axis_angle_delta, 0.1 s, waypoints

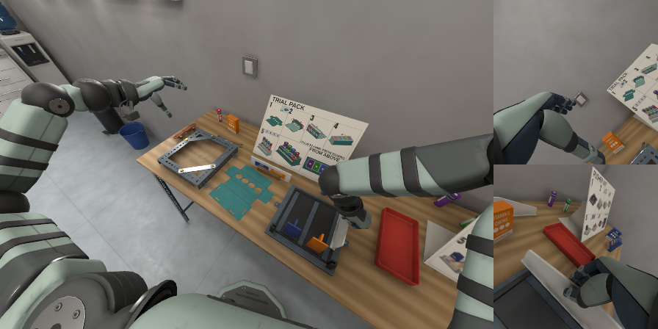R 418 -247 118, 23 3 -97, -26 -96 -9, 0, tips 12 32 104, 20 45 105, 5 44 104, -8 36 47. L 565 356 371, 51 -33 -79, -74 31 -60, 81, tips 13 10 103, 18 -89 104, 3 -89 105, -11 -90 102. Base. Camera 130 21 635, 64 15 -75, 23 -97 0

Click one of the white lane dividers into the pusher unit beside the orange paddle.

right position: -0.1 0.1 -2.0; rotation: 0.11 0.02 -0.99 2.9; thumb: 0.0 0.8 -0.3; index: -0.1 -0.5 -0.2; middle: 0.0 -0.4 -0.2; ring: 0.0 0.0 0.0
left position: 0.0 0.0 0.0; rotation: 0.78 -0.15 -0.60 0.1
base: 0.0 0.1 0.0
